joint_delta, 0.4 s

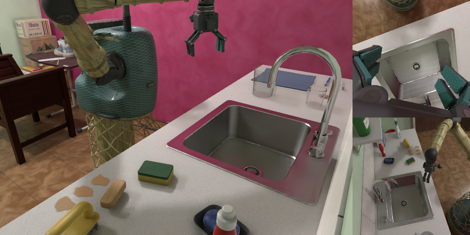R joints 144 41 65 106 131 89 -87, 617 -143 1196, 4 6 -100, 58 81 7, 112. Torso joints 503. Camera 1120 -1051 1429, -52 73 -45, 81 58 1

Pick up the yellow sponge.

R473571468463429512732501
